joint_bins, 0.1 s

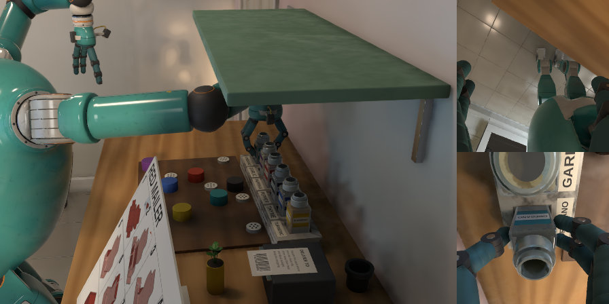R joints 99 70 -66 77 -83 92 58, 586 -319 79, 2 6 -100, -88 47 1, 43, tips 0 -30 145, 12 30 147, -12 30 147. L joints 132 85 -72 130 -53 97 -13, 321 196 219, 0 0 -100, 0 -100 0, 126, tips 0 75 145, 12 -74 147, -12 -74 147. Torso joints 425. Base. Camera -258 -1277 617, 55 73 -40, 80 -60 0

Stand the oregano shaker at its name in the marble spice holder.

134 125 126 125 125 135 129 112 128 129 128 128 128 128 128 128 128 128 128 128 128 128 128 128 255 128 128 128 128 128 128 128 128 128 128 128 128 128
